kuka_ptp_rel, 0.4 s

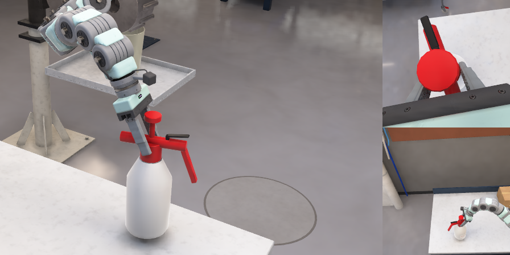R joints -31 9 29 24 75 -32 152, 625 222 290, 16 41 -90, 94 -34 1, 55. Torso joints 557. Base. Camera 1801 239 977, -88 6 -47, 2 100 8

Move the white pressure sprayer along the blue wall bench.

PTP_REL {A1 15.46, A2 -1.60, A3 1.48, A4 3.30, A5 7.72, A6 0.15, A7 1.93}
GRIP(45.3)
